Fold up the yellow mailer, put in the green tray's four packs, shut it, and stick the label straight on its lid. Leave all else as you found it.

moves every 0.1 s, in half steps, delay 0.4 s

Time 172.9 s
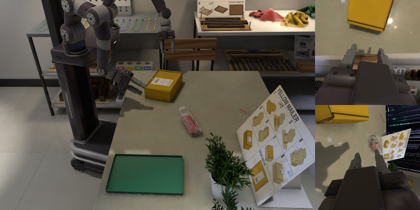C534 R477688563586547480546412490040e429592573 L512676654508596471406517531060e468565680

hold
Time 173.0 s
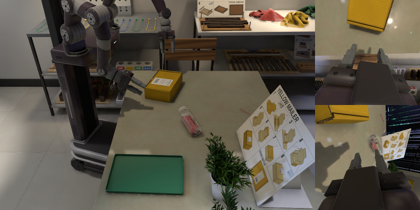C534 R477688563586547480546412490040e429592573 L512676654508596471406517531060e468565680

done
